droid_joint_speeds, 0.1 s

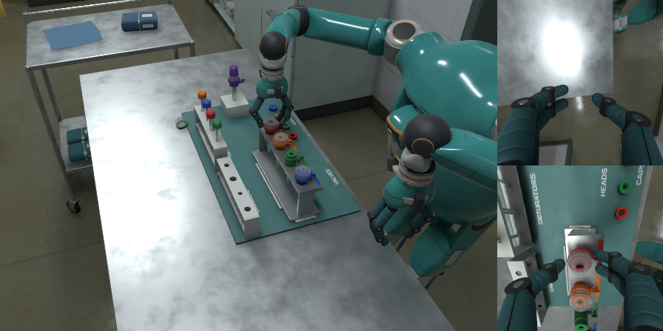R joints 84 67 -53 108 -86 100 57, 452 -217 152, 0 1 -100, -100 -6 0, 44, tips 0 -31 145, 12 30 147, -12 30 146. L joints 95 92 -58 111 -70 102 -145, 400 337 251, 1 0 -100, -99 17 -1, 34, tips 0 26 145, 12 -25 147, -12 -25 146. Torso joints 464. Base. Camera 857 822 945, -23 -72 -65, -95 31 0

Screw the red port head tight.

[0.00, -0.06, 0.03, 0.00, -0.07, 0.07, -2.09, 0.65, 0.000, 0.000, 0.000, 0.000, 0.000, 0.000, 0.000, 0.000, 0.000, 0.00, 0.00, 0.00, 0.00, 0.00, 0.00, 0.00, 0.73, 0.000, 0.000, 0.000, 0.000, 0.000, 0.000, 0.000, 0.000, 0.000, 0.000, 0.000, 0.000, 0.00]
